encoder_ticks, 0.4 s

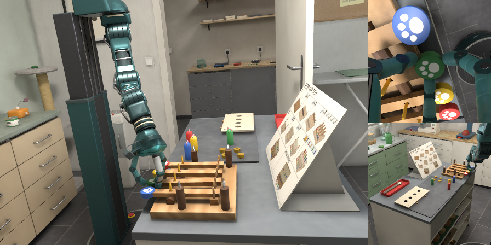R joints 70 52 40 12 -54 160, 313 -579 59, -1 -1 -100, -60 80 0, 39, tips 0 -28 151, 25 14 152, -24 14 152. Torso joints 679. Base. Camera 540 -1375 466, -14 95 -28, 99 12 -10
2841,2644,2508,2189,1430,3865,39,0,-28,151,25,14,152,-24,14,152,679,0,0,2048

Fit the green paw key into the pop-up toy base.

2841,2640,2592,2174,1352,3892,60,0,-41,152,35,21,152,-35,21,152,679,0,0,2048
